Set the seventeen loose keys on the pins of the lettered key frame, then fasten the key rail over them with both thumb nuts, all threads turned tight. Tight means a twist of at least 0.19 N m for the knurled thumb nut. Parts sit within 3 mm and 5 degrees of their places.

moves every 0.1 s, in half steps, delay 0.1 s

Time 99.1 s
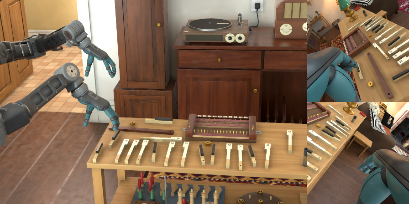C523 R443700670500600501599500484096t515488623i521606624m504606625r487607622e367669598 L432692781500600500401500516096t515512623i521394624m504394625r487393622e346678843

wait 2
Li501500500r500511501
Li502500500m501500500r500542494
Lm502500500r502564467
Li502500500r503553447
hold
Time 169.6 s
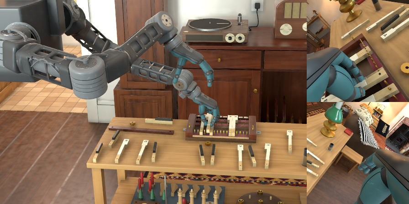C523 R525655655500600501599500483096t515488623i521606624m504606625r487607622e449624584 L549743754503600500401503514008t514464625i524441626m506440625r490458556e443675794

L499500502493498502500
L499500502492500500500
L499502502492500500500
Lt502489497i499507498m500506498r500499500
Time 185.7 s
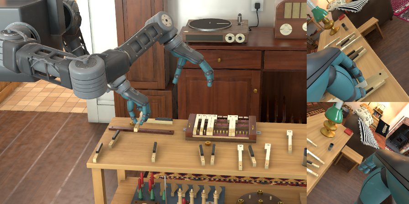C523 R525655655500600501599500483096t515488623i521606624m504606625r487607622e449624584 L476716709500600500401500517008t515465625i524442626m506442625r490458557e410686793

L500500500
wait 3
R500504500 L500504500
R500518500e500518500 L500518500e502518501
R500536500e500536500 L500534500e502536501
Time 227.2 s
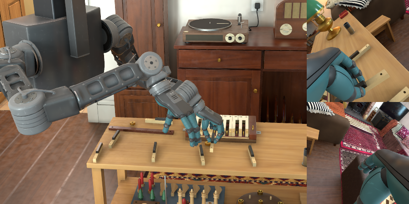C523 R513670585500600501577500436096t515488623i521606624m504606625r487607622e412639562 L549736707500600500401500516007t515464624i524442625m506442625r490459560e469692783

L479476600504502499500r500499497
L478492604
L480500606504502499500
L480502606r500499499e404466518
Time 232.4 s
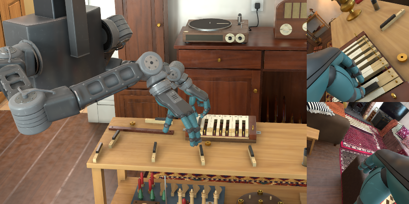C523 R513670585500600501577500436096t515488623i521606624m504606625r487607622e412639562 L540735762499600500401499516006t516463623i523441624m506441624r490460564e428682786

L502516517t501492498i499504499m500504498r500500497
L501512504t500504501i500499500m500499500r500500502
Lt500502501i500500501m500501500r500500502
L500500500t499506502i501498501m500498502r500500503
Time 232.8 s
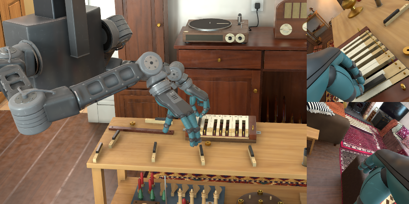C523 R513671585500600501577500436096t515488623i521606624m504606625r487607622e412639562 L540738767499600500401499516000t516458622i523444624m506444623r490460563e428682787

Lt500498500i500501500m500501500r500500499
Lt499503501i500499500m500498501r500500501
L500502500
hold
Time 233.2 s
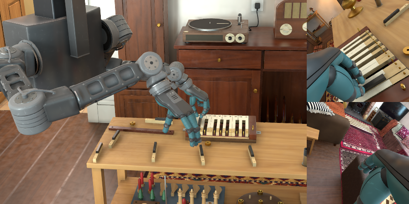C523 R513671585500600501577500436096t515488623i521606624m504606625r487607622e412639562 L540738767499600500401499516004t515462624i523443625m506443625r490460565e428682787

L500504500
hold
L502504501
L502504501
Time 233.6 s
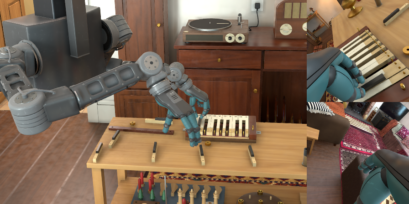C523 R513671585500600501577500436096t515488623i521606624m504606625r487607622e412639562 L540739767499600500401499516007t515465624i523442625m506442625r490460566e428682787

L502502499
L502502499
L504502499
L504504501
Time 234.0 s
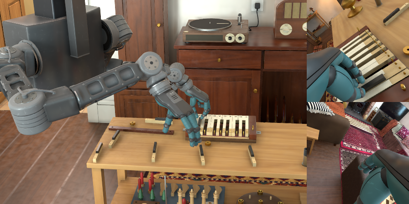C523 R513671585500600501577500436096t515488623i521606624m504606625r487607622e412639562 L540739766499600500401499516007t515465624i523442625m506442625r490460566e429683786

hold
L501504498
L501502498
hold
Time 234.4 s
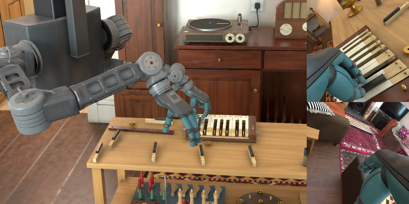C523 R513671585500600501577500436096t515488623i521606624m504606625r487607622e412639562 L541740766499600500401499516007t515465624i523442625m506442625r490460566e429683786

hold
L500486500500498500500
L499472496t500506500i500494500m500494500
L495474474
L490484454
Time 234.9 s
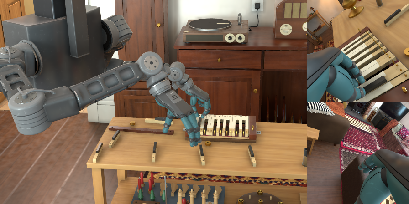C523 R513671585500600501577500436096t515488623i521606624m504606625r487607622e412639562 L541737766499600500401499515009t515466624i523441625m506441625r490460566e429683787

L491492450
L493496463
L496498482
hold
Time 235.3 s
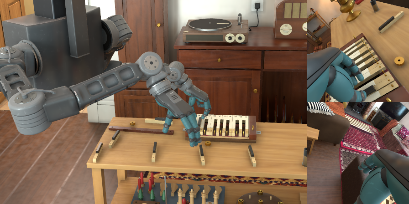C523 R513671585500600501577500436096t515488623i521606624m504606625r487607622e412639562 L539735757499600500401499515019t515470624i523436625m506436625r490460566e428685784

hold
hold
L485496510500510500500
L467492522500524500500
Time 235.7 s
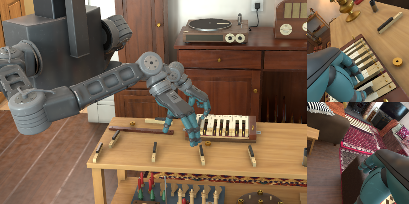C523 R513671585500600501577500436096t515488623i521606624m504606625r487607622e412639562 L539735757499600500401499515019t515470624i523436625m506436625r490460566e428685783

L449494536500544500500e465426544
L440496544500560500500e463436529
L439498544500570500500e470448519
L442498540498574499500e480476505
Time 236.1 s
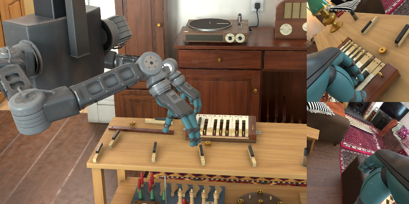C523 R513671585500600501577500436096t515488623i521606624m504606625r487607622e412639562 L528734764499600501412499548019t515470624i523436625m506436625r490460566e422673790

L442500540498576499500e489510487
L439500542498580499500e498532477
L437502541500582500500e507532481
L437502543500582500500e516518496
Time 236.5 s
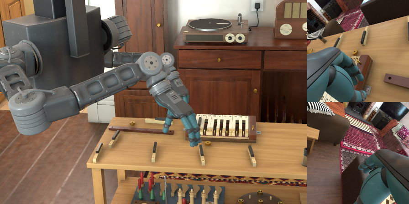C523 R513671585500600501577500436096t515488623i521606624m504606625r487607622e412639562 L515733773501600500450500587019t515470624i523436625m506436625r490460566e418673789

L437502543499582502500e521508508
L437504543501580502500e521488522
L437520543501566502500
L437536543501548502500
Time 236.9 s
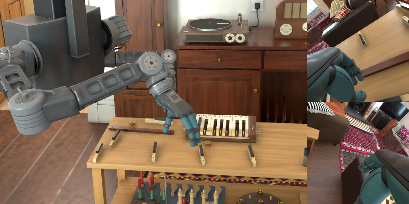C523 R513671585500600501577500436096t515488623i521606624m504606625r487607622e412639562 L503734781501600500505500600019t515470624i523436625m506436625r490460566e421674789

L452546533499526502500
L475542516499512502500
L493528504
L500512500502500501500
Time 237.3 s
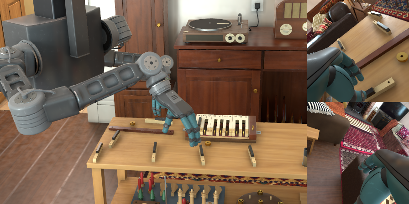C523 R513671585500600501577500436096t515488623i521606624m504606625r487607622e412639562 L494742787500600499522501598019t515470624i523436625m506436625r490460566e421672791

hold
hold
L498512506
L495526509
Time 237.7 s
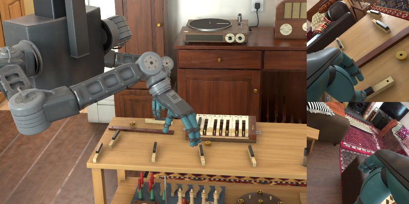C523 R513671585500600501577500436096t515488623i521606624m504606625r487607622e412639562 L494743787500600500522500598019t515470624i523436625m506436625r490460566e421672791

L496532507
L499530502t500495500i500504500m500505500
L502520501
L500510500i500504500m500505500
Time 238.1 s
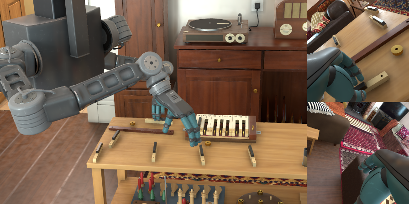C523 R513671585500600501577500436096t515488623i521606624m504606625r487607622e412639562 L494750788500600500521500598015t515468624i523438625m506438625r490460566e422674790

Lt500496500i500505500m500505500
L500500500m500505500
Lt500501500i500505500m501500500
Lt500497499i500501499m500502499
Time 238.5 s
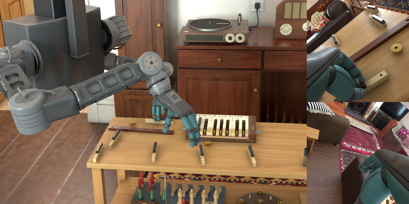C523 R513671585500600501577500436096t515488623i521606624m504606625r487607622e412639562 L494750788500600500521500598009t515466625i524442626m506442626r490460566e422674790

Lt501492498i499502499m500503498r500500498
Lt501487496i499503498m500505497r500500497
L500496500m500505497
L500478500i499505498m500506497r500500497
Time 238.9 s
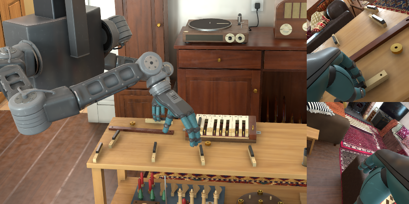C523 R513671585500600501577500436096t515488623i521606624m504606625r487607622e412639562 L494750788500600500521500598007t515465624i523442625m507442625r490460564e422674790

L502456499i499506498r500500497
L515432492500490500500
L532420480500478500500m499506498r500499497
L553432467499458498500
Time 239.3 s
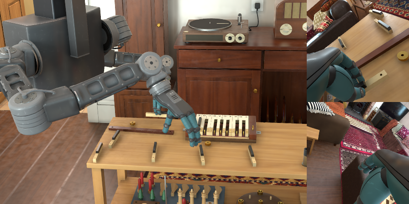C523 R513671585500600501577500436096t515488623i521606624m504606625r487607622e412639562 L496739787500600500517500599007t515464624i523442625m507442625r490460561e421672791

L568458456499440498500
L576482450499426498500r500499497
L578494449499420496500
L580498449500418494500
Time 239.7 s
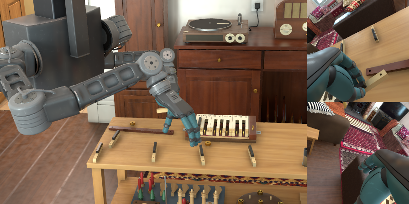C523 R513671585500600501577500436096t515488623i521606624m504606625r487607622e412639562 L510732778501600501473500596007t515464624i523442625m506443625r490458557e420676787

L580500449502418494500
L581500447502418494500
L581500447502416494500e514562433
L581500447503416497500e526564433
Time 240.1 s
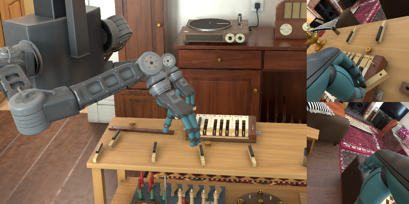C523 R513671585500600501577500436096t515488623i521606624m504606625r487607622e412639562 L526732768503600503424501565007t515464624i523442625m506443625r490458556e420686777

L578498449503420497500e538548458
L575498454503440495500e547526494
L564504461503464497500e551514518
L540518475502484499500e538498529
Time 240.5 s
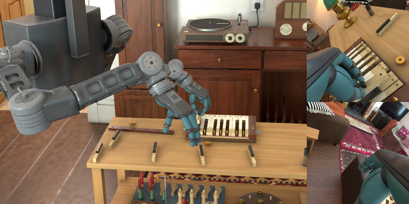C523 R513670585500600501577500436096t515488623i521606624m504606625r487607622e412639562 L542732758503600506402502522007t515464624i523442625m506443625r490458556e427696769

L518528488e515488529
L501522498e501488519
L498510499e498494508
hold
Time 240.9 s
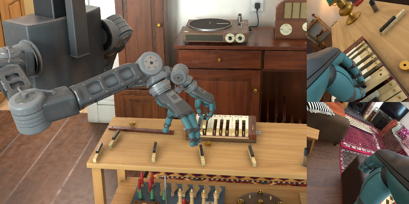C523 R513671585500600501577500436096t515488623i521606624m504606625r487607622e412639562 L545736756503600507402502517007t515464624i523442625m506443625r490458556e432695774

hold
L502506499498500499500e502498507
L504510499e505494514
L504510499e505490518
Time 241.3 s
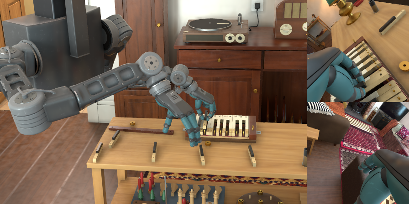C523 R513671585500600501577500436096t515488623i521606624m504606625r487607622e412639562 L546737755503600506402502517007t515464624i523442625m506443625r490458556e432694775

L502506499e503486519
L498506499e503486519
L498506499e503488519
L500506500e501492511
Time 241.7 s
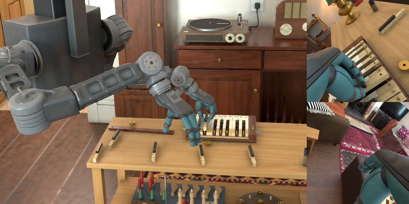C523 R513671585500600501577500436096t515488623i521606624m504606625r487607622e412639562 L546738755504600506402502517007t515464624i523442625m506443625r490458556e433692779

L500506500e501496504
L501510498e501496504
L499514498e504494509
Le502494509
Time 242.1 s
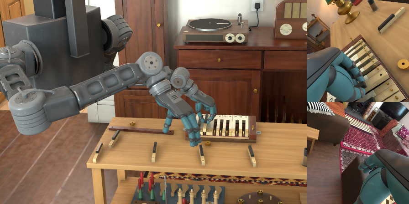C523 R513671585500600501577500436096t515488623i521606624m504606625r487607622e412639562 L546740755504600506402502517007t515465624i523442625m506442625r490458556e434691780

L500502500
hold
hold
L500502500498500499500
L500506500498498501500
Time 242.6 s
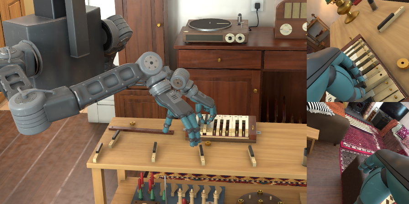C523 R513671585500600501577500436096t515488623i521606624m504606625r487607622e412639562 L546741755504600506402503517007t515465624i523442625m506442625r490458556e434690781

L499508502496498501500
L499510502
L499508502496500501500
L500506500t500492498i500503499m500505498r500499500
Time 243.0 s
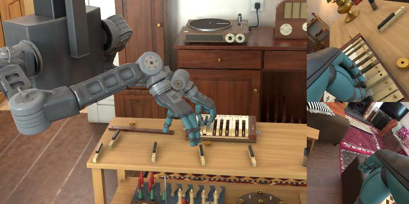C523 R513671585500600501577500436096t515488623i521606624m504606625r487607622e412639562 L546742755503600504401503516007t515465624i523443625m506442625r490458556e434690781

Lt500497499i500501499m500502499r500499500
Lt500501500i500499500m500499500r500501500
Lt500503500i500497500m500496500r500501500
Lt500503500i500497500
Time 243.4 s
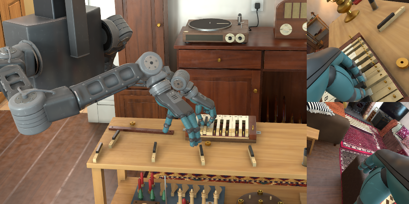C523 R513671585500600501577500436096t515488623i521606624m504606625r487607622e412639562 L546743755503600503401502516009t515466624i524441625m506441626r490458556e434690781

hold
hold
hold
hold
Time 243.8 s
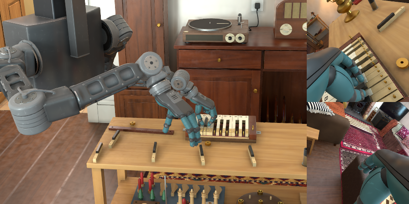C523 R513671585500600501577500436096t515488623i521606624m504606625r487607622e412639562 L546743755503600503401502516014t515468624i524439625m507439625r490458556e434690781

L498482499
L498462491t500502500i500499500m500499500
L495454464500496500500i500498500m500497500r500501503
L490458429498492501500r500501505
